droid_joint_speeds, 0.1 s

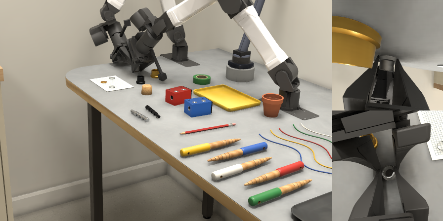R joints -21 17 129 56 47 60, 299 -238 38, -1 73 -68, 100 0 -1, 25. L joints 60 42 84 9 68 -20, 299 -220 13, 1 -76 -65, 100 1 -1, 31. Camera 1155 1305 544, -51 -78 -37, -85 53 3

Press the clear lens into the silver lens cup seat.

[0.00, 0.00, 0.00, 0.00, 0.00, 0.00, 0.63, 0.00, 0.00, 0.00, 0.00, 0.00, 0.00, 0.63]
